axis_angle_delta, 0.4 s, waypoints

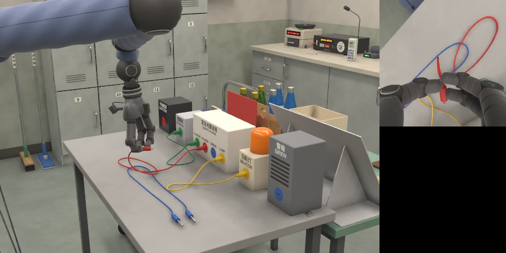R 585 -228 94, 8 -7 -99, 71 71 0, 1, tips 0 -13 158, 15 6 160, -15 16 160. Camera 87 -1567 620, 43 85 -30, 89 -45 -2

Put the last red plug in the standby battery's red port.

position: 4.1 14.0 1.0; rotation: 0.03 0.02 1.00 15.1; gripper: 0.0; thumb: 0.0 1.1 -0.7; index: 0.0 -1.0 -0.6; middle: 0.0 -0.9 -0.4
